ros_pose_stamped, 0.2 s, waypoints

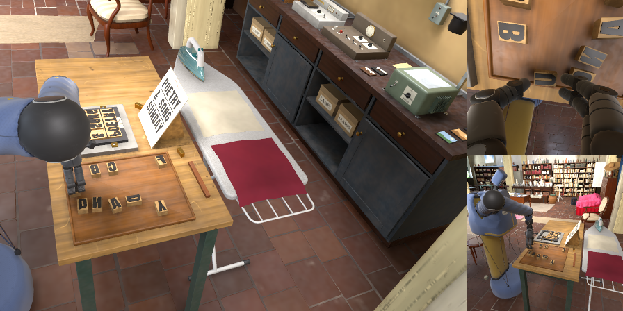R 514 -180 922, 0 1 -100, 13 -99 -1, 56, tips 0 -40 176, 15 38 178, -15 38 178. Base. Camera 507 -1172 1917, 40 65 -64, 91 -37 18
pose: {position: {x: 0.5137, y: -0.1800, z: 0.9222}, orientation: {x: -0.998, y: -0.066, z: -0.001, w: 0.004}}
gripper: {position: 0.0558}
thumb: {thumb_x: 0.0000, thumb_y: -0.0400, thumb_z: 0.1763}
index: {index_x: 0.0152, index_y: 0.0383, index_z: 0.1777}
middle: {middle_x: -0.0152, middle_y: 0.0383, middle_z: 0.1779}
base: {forward: 0.0000, left: 0.0000, turn_left: 0.000}

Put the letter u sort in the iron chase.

pose: {position: {x: 0.5143, y: -0.1803, z: 0.9079}, orientation: {x: -0.998, y: -0.060, z: -0.004, w: 0.000}}
gripper: {position: 0.0571}
thumb: {thumb_x: 0.0000, thumb_y: -0.0408, thumb_z: 0.1763}
index: {index_x: 0.0152, index_y: 0.0389, index_z: 0.1775}
middle: {middle_x: -0.0152, middle_y: 0.0390, middle_z: 0.1776}
base: {forward: 0.0000, left: 0.0000, turn_left: 0.001}
